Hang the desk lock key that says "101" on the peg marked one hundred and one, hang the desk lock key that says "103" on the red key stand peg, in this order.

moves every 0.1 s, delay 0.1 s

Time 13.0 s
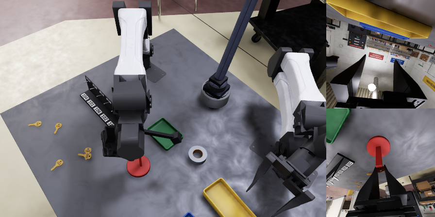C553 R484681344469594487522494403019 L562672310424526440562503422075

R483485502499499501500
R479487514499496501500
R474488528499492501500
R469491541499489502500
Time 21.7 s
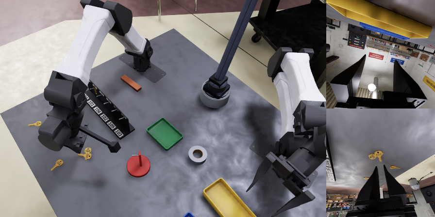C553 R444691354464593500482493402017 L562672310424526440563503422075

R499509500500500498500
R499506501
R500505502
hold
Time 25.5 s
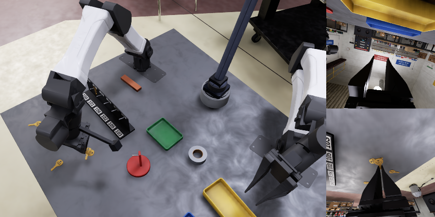C553 R449688352475597495484490402006 L555665311419528447554498416034

R541478486492495482500 L475480515495516492500
R544479485492495481500 L478485521495518491500
R544480485492495480500 L480487525496519490500
R544479484492496480500 L480487527495520490500
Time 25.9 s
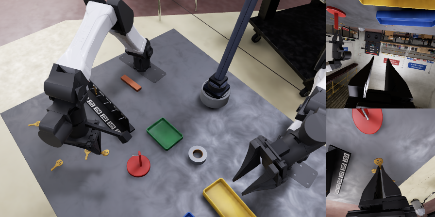C553 R461682348494599487487486402006 L547659315414532459540490409034

R544480484493496479500 L479486528495520490500
R544483485493495479500 L479486527495520491500
R544484485493495479500 L479487526495519491500
R544483486493495480500 L479488525495519491500
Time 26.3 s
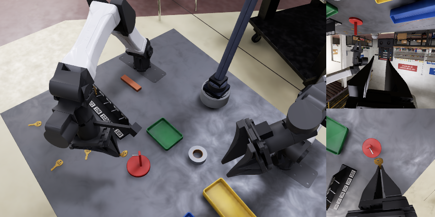C553 R476676343519596478488480403006 L539654324411540478516482403034

R545482486493496480500 L477489525494519491500
R546482487493495479500 L477490524495518491500
R546483487494495479500 L477495519496513493500
R545483488494495479500 L478501512497508496500
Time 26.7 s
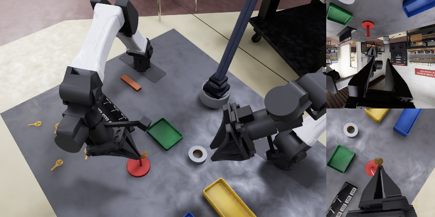C553 R491670338542586472488475404006 L532650332413548495492476403034

R544483489494495479500 L483505506
R542482489494496480500 L488502502499502500500
R535485491495496483500 L492500501
R527489493496497486500
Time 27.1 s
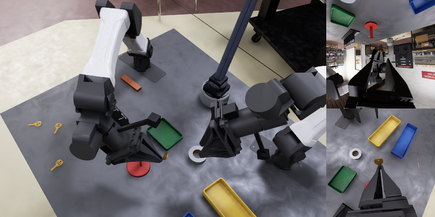C553 R508662334565569469486470406006 L525651335414552500485475405034

R518493496498498491500 L498499500500500500500
R513497498499498494500
hold
hold
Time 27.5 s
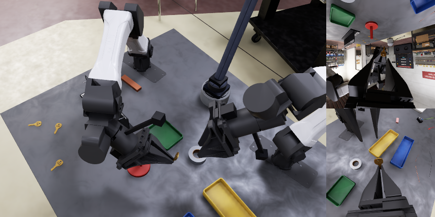C553 R513659332572561468486468406006 L525652335414552500484475405034

hold
R502503501 L482505497500499503500
L468511495500498505500
L464514495500498505500
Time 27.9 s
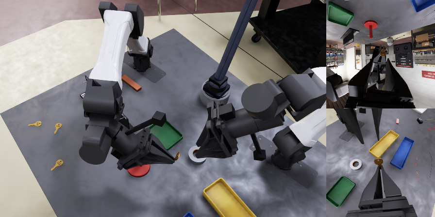C553 R514659332573561468486468406006 L523652335414551500485474405034

L474512497
L484508499
L490506500
L495505500500500500500
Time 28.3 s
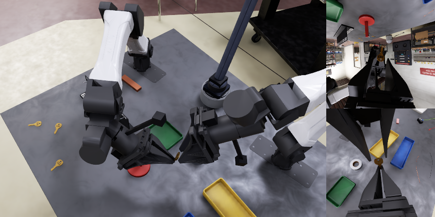C553 R514659332573561468486468406006 L513655334411546499487473404034

hold
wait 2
L498504500
L497504500
L496504500
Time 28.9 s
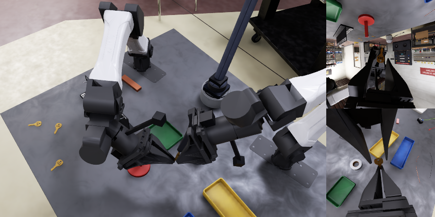C553 R514659332573561468486468406006 L512655333411546499487473404034

L497504500
hold
hold
L499502500
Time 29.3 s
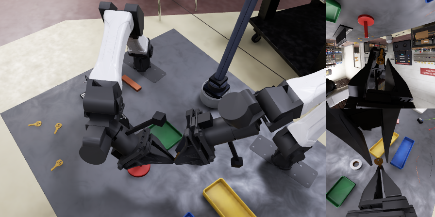C553 R514659332573561468486468406006 L511656333411546499487473405034

hold
L499502501
hold
L499502500500499500483
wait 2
L500502500500500499496
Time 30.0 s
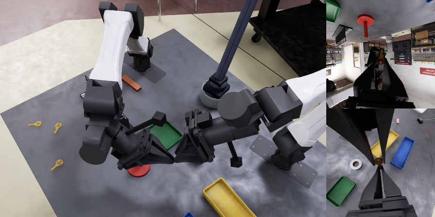C553 R514659332573561468486468406006 L511656333411546498488473404019

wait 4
R502502501501500499517
hold
hold
hold
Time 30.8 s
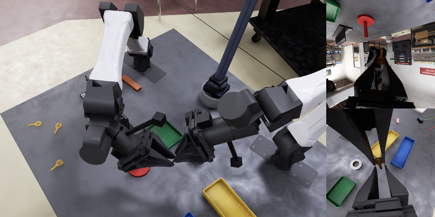C553 R514659332573561468485469406023 L511657333411546498488473405019

R502500500
R500498501
R490490505499500500500
R480482510498500501500
R468481517496499505500
R461485524495498509500 L496502502501499499500
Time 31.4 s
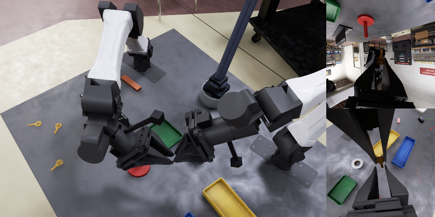C553 R511658334573561469486469406023 L511657333411546498488473405019

R459491531495497512500 L479505509504495499500
R460494534495496514500 L459508516508490499500
R458497537495495516500 L445511521511487500500
R455500538495494518500 L441513522512485500500
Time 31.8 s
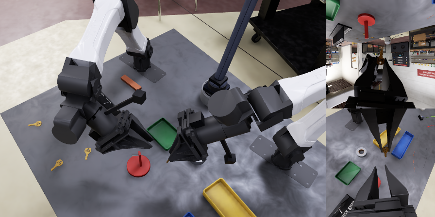C553 R498654343566568467493463408023 L505659336412548496492477403019

R453502539495494519500 L442514522512485499500
R453502539494494519500 L445514522511486499500
R454502539494494519500 L455513519509489499500
R456502538494494518500 L466511514507492499500
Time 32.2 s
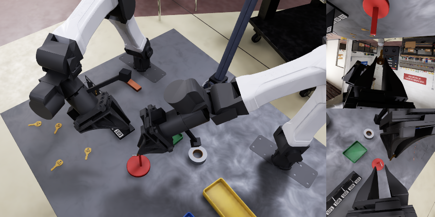C553 R482655355553578467508457410023 L486663342414550487509491401019

R464502532496495515500 L478508509504495499500
R474502525497496511500 L486504506502496500500
R484501516498498507500 L492502504501498500500
hold
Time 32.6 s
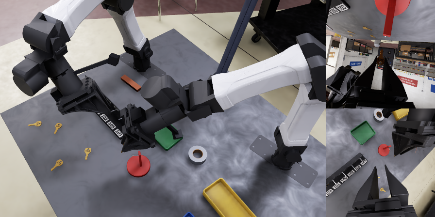C553 R469656365541584465520454413023 L477666346416552484517497401019

hold
hold
L500518499501499499500
L502535497501499498500
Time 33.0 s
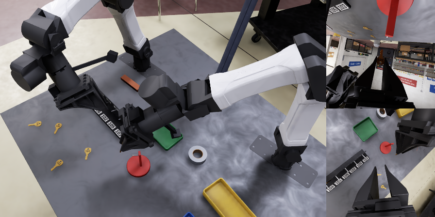C553 R467656368538585465523454414023 L476667346416552483518497402019

L505542498501500497500
L506536499
L506522500
L505511501
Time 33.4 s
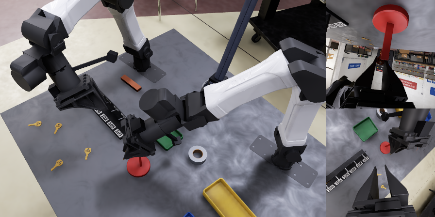C553 R467656368538585465523454414023 L477679346417554484518498402019

L505506500
L504502500
hold
hold
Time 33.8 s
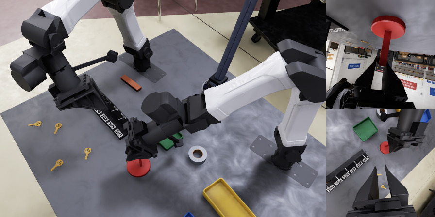C553 R467656368538585465523454414023 L478681346418554484518498402019

L502499500500500501500
hold
hold
hold
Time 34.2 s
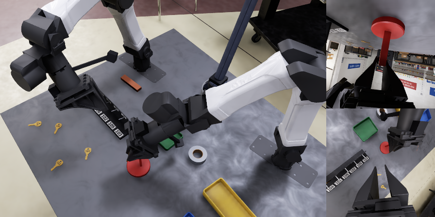C553 R467656368538585465523454414023 L479681346417554484518498402019

L501499500
L502499500
L502500501
hold
L501498501
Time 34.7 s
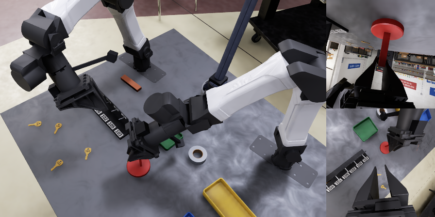C553 R467656368538585465523454414023 L480681346417554484518498402019

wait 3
L501498500
L503499501
L504499501
L504499500
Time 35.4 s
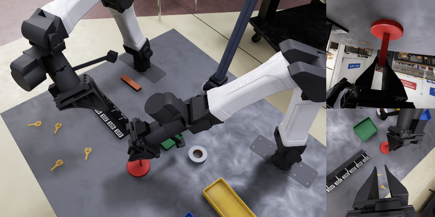C553 R467656368538585465523454414023 L480681346417554484518498402019

L504499502
L504500501
L505500501
L504500501
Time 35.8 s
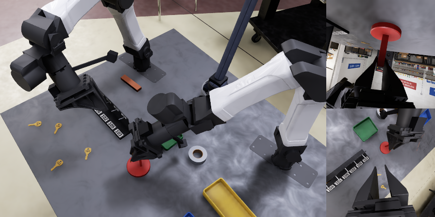C553 R467656368538585465523454414023 L482682347417554484518498402019

L504499501500499501500
L503499501
L502499501
hold
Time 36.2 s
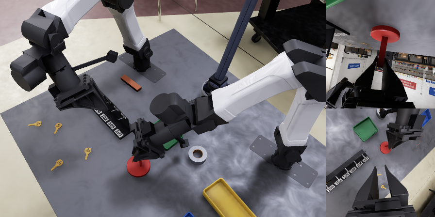C553 R467656368538585465523454414023 L483682347417554484518498402019

hold
L500498500500500501517
hold
L500498502
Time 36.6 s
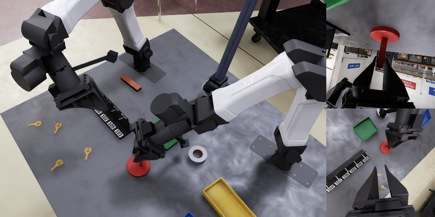C553 R467656368538585465523454414023 L483683347417554484518498402034

hold
hold
hold
L500496500
L501485500
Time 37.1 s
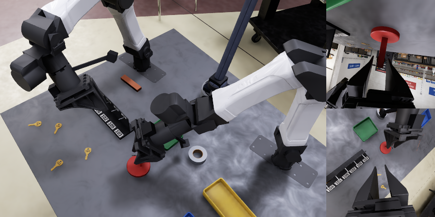C553 R467656368538585465523454414023 L483683347417554484518498402036

L503472501
L510457502
L517447504
L523447504
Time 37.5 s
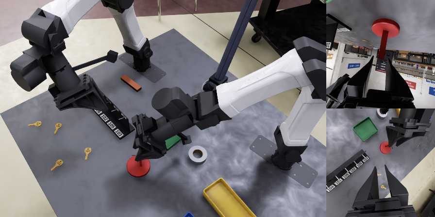C553 R467656368538585465523454414023 L485676347417554484518498402036

L523454505
L517470504
hold
hold
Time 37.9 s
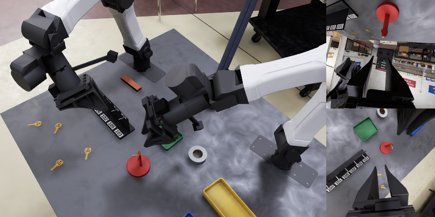C553 R467656368538585465523454414023 L492660348417553484518498402036

hold
hold
hold
hold
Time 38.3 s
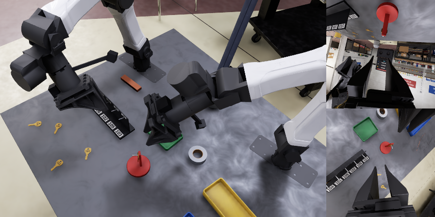C553 R467656368538585465523454414023 L492660349417554484518498402036

hold
hold
hold
hold
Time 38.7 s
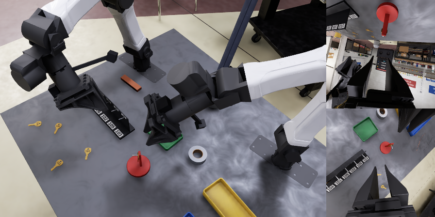C553 R467656368538585465523454414023 L492660349417554484518498402036

done
